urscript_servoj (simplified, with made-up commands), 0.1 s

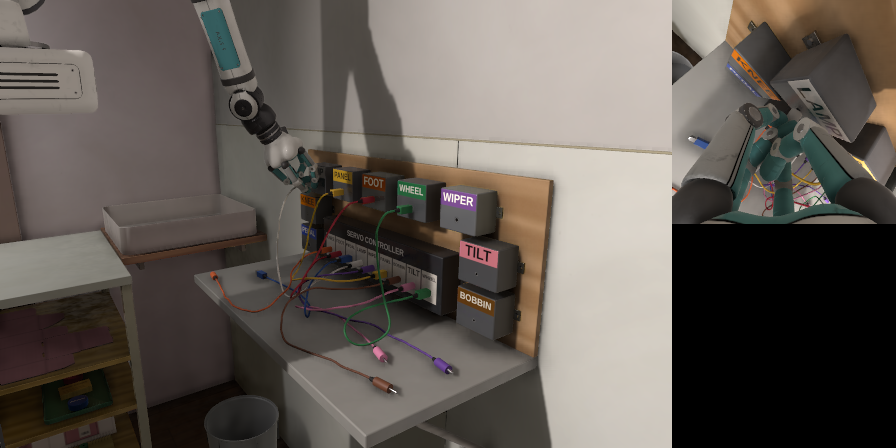R joints -27 52 104 65 -18 50, 655 226 225, 58 -2 -81, -2 -100 1, 15, tips 0 -7 142, -20 6 98, 8 17 149, -12 15 146, 10 3 130. Torso joints 970. Base. Camera 85 -833 415, 51 83 -24, 85 -53 -2
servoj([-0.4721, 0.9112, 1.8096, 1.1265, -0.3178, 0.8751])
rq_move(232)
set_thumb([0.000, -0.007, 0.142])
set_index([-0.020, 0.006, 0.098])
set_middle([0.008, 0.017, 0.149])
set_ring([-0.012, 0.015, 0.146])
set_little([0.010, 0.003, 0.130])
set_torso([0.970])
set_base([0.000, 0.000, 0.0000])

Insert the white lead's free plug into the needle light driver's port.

servoj([-0.4677, 0.9165, 1.7944, 1.1325, -0.3127, 0.8637])
rq_move(255)
set_thumb([0.000, 0.001, 0.136])
set_index([-0.020, 0.006, 0.099])
set_middle([0.010, 0.012, 0.148])
set_ring([-0.006, 0.008, 0.142])
set_little([0.009, 0.003, 0.130])
